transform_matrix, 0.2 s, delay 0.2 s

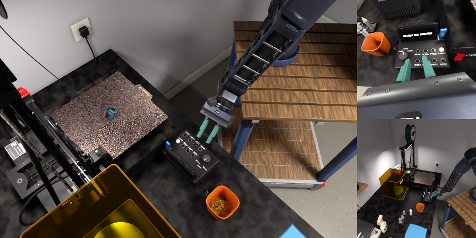R 460 382 101, 44 64 -63, 82 -57 0, 30. Camera 538 904 1035, 2 -54 -84, -100 -4 0
matrix: 0.356 0.823 0.442 0.460 0.517 -0.568 0.640 0.382 0.778 0.000 -0.628 0.101; gripper: 0.030

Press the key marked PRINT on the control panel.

matrix: 0.356 0.823 0.442 0.469 0.517 -0.568 0.640 0.398 0.778 0.001 -0.628 0.083; gripper: 0.000
